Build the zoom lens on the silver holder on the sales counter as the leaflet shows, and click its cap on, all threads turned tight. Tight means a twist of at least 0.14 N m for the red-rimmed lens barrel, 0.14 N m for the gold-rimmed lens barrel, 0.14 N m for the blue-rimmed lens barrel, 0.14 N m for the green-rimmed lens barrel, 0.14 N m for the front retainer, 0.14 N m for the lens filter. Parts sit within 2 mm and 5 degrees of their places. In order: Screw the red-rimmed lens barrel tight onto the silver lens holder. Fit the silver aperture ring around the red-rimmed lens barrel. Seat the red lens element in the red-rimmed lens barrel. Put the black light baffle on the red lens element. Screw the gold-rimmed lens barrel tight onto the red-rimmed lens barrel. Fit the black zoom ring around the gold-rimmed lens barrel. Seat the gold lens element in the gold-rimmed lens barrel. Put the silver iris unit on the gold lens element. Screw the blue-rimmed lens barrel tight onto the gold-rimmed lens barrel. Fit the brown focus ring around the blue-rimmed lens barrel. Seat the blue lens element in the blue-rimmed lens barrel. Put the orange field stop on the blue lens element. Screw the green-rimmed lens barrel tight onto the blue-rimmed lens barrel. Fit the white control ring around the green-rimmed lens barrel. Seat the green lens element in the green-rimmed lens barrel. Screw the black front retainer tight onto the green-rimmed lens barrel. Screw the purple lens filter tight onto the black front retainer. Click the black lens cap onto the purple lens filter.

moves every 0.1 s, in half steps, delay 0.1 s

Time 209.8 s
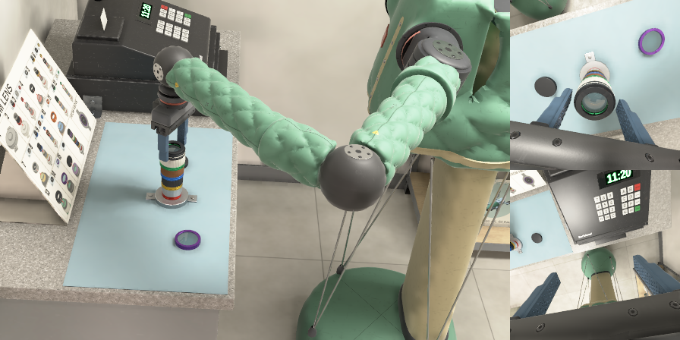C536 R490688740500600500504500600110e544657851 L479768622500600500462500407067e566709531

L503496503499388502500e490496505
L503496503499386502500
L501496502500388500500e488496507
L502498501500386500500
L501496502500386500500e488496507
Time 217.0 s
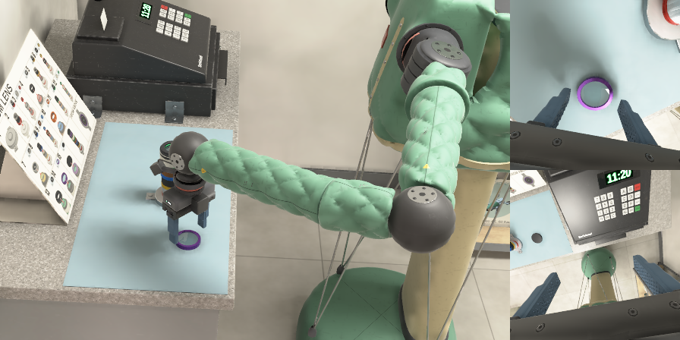C536 R490687739500600500504500600110e544657851 L490797585500600500570499571071e596720519

hold
hold
hold
L501506502
L499514502
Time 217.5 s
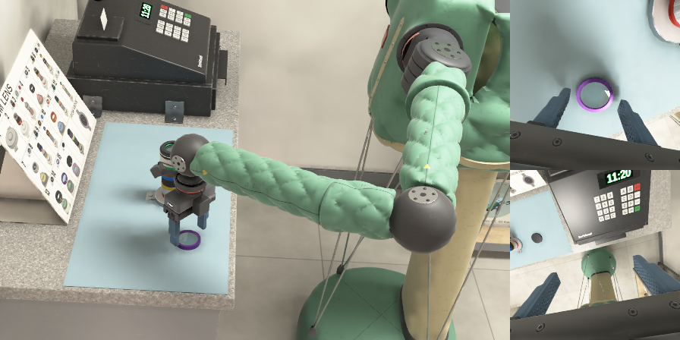C536 R490687740500600500504500600110e544657851 L490797585499600500568500573071e597720519

L499516502
L501512502
L503506503
hold
hold
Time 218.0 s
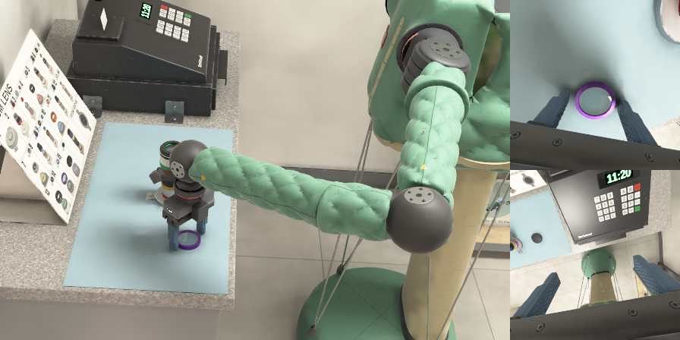C536 R490688740500600500504500600110e544657851 L490802585500600500569500573071e596721519

hold
L502496501500500500482
hold
L501496502
hold
L501492502
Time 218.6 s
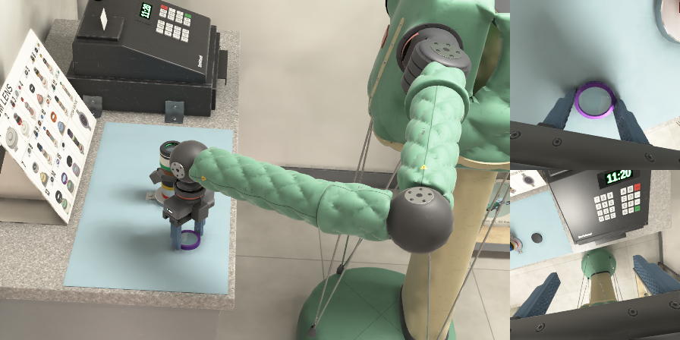C536 R490687740500600500504500600110e544657851 L490802585500600500569500573057e596721519

L502486501498498499500
L503468503498490499500
L502444507500480500500
L498418512500462500500
L495402524500444500500e477478506
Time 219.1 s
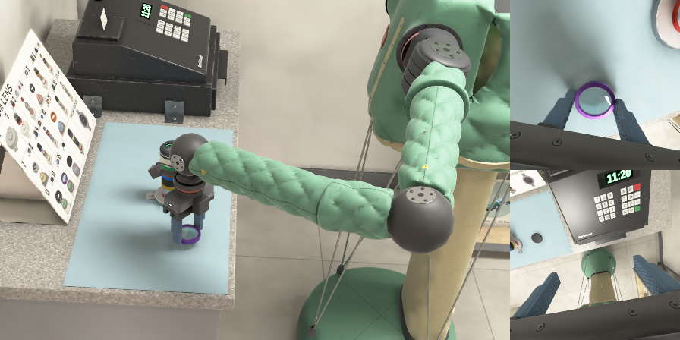C536 R490688740500600500504500600110e544657851 L490796585500600500563500578057e596720519

L491394537500424500500e466472509
L487398548500410500500e455472511
L484414554500402500500e445470517
L483428557500398500500
L483440557500400500500
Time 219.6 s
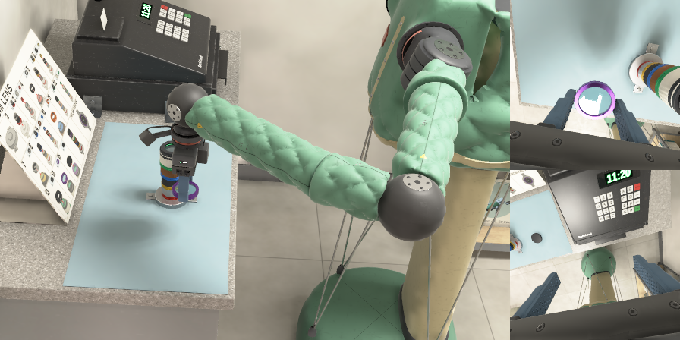C536 R490687740500600500504500600110e544657852 L487771595500600500498500600057e590714521

L485452558502402501500
L485462558502402501500e441474524
L487472559500400500500e438474527
L485478558500402500500e439474528
L485490558500400500500e444480525
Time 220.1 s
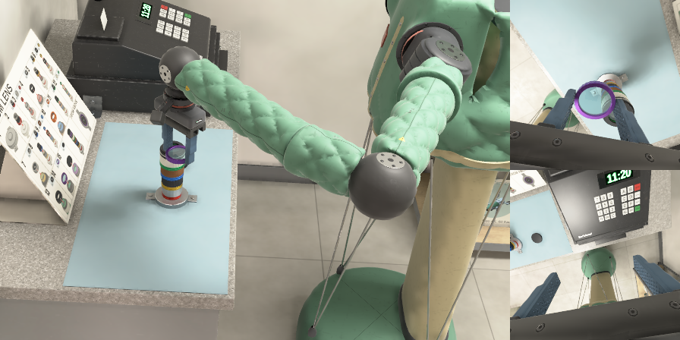C536 R490687739500600500504500600110e544657851 L482760610500600500420500559057e577707526

L486496554502398501500e446482528
L489506543499406502500
L493514529499426502500
L499514516502450501500
L502508509502474501500
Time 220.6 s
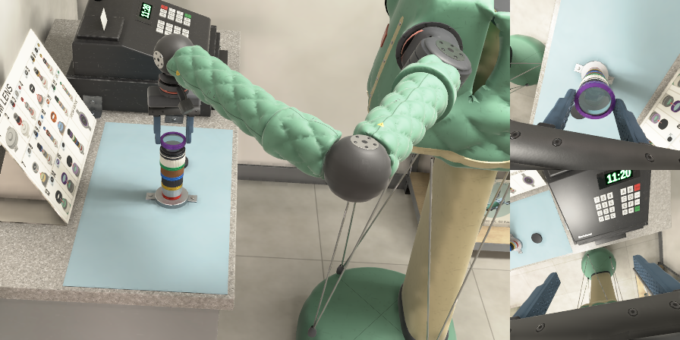C536 R489688740500600500504500600110e544657851 L479761622500600500402500480057e567704531

L503502503500490500500
hold
L501496502
hold
hold
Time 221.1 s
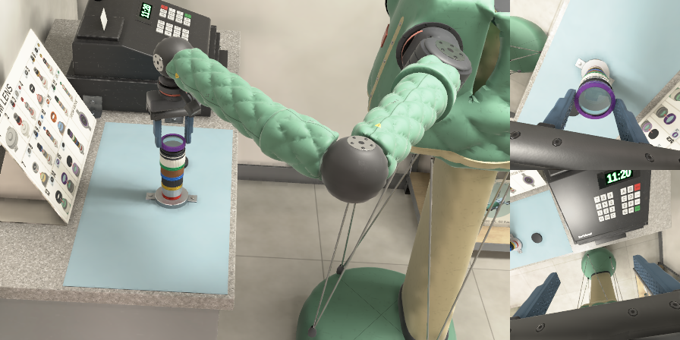C536 R490687740500600500504500600110e544657851 L478763623500600500405500468057e566704531

hold
hold
L504496501
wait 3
L501498502
L501502502
L504504501
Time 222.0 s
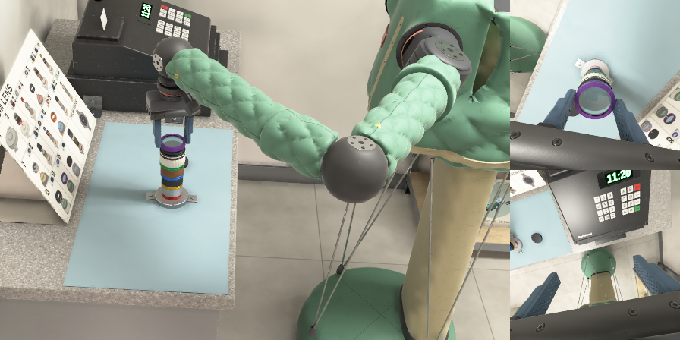C536 R490687740500600500504500600110e544657851 L478763623500600500405500468057e566704531

L504504501
L501504502
L501506502
hold
hold
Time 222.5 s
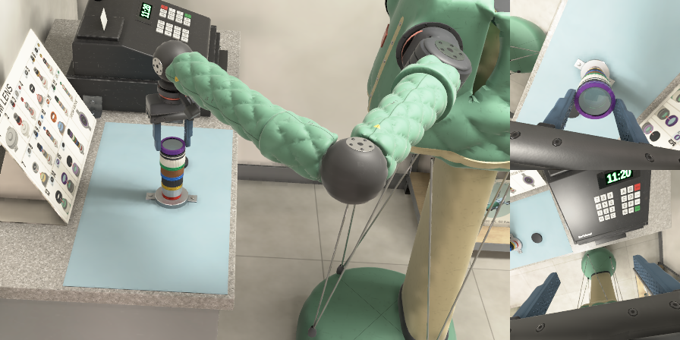C536 R490687740500600500504500600110e544657851 L478765622500600500405500468057e566705531

hold
hold
L503498503500544500500e488498507
L503498503500590500500
L502498501500608500500e488500507
L502498501500608500500
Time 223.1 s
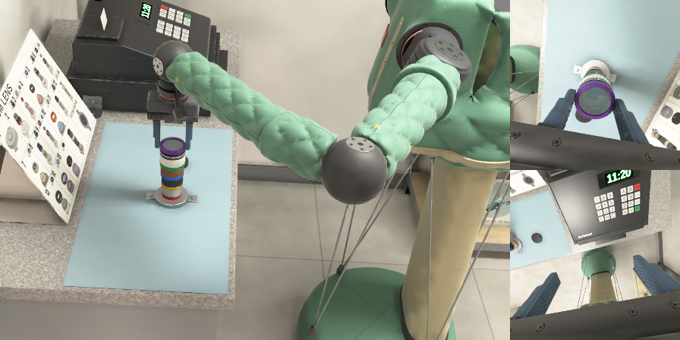C536 R490687740500600500504500600110e544657851 L478765623500600500400500509057e566705531

L503498503500612500500
L503498503499610502500e488504507
L501498502500608500500
L501498502500610500500
L501498502500612500500e488504505
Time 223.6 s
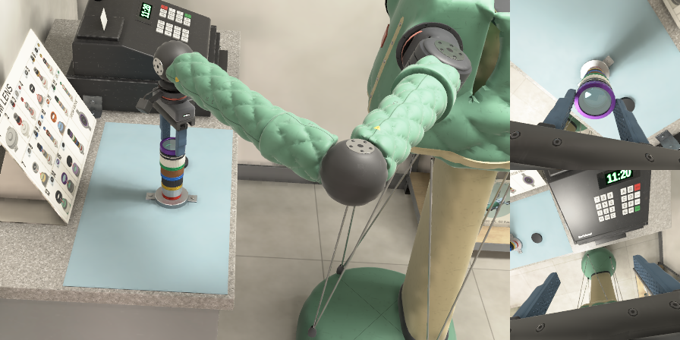C536 R490687740500600500504500600110e544657851 L478765622500600500453500589057e566706531

L503498503500612500500
L503498503500610500500e488500507
L501498502500610500500
L501498502500612500500
L503498503500612500500e491502503
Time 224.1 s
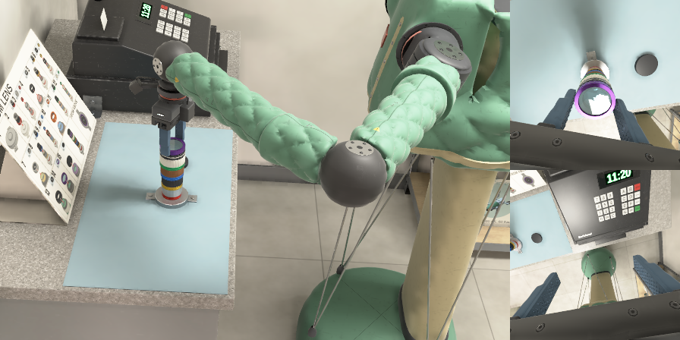C536 R490688740500600500504500600110e544657851 L478765623500600500550500587057e566707531

L503498503500612500500
L503498503500610500500
L503498503500612500500e491504503
L503498503500610500500
L503498503500610500500e491504503
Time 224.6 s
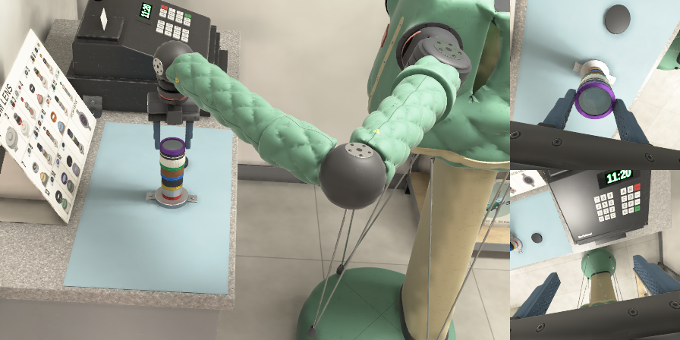C536 R490687740500600500504500600110e544657851 L478765623500600500600500503057e566708531

L501498502500610500500
L501498502500608500500e491504503
L504498501500610500500
L504498501500612500500e490500505
L503498503500612500500
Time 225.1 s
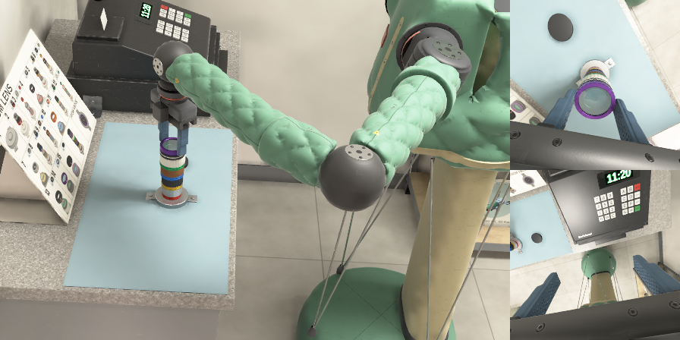C536 R490688740500600500504500600110e544657851 L479765622500600500556500417057e566709531

L501498502500610500500
L501498502500610500500e488504505
L504498501500610500500
L503498503499604502500e490500505
L501498502500566500500
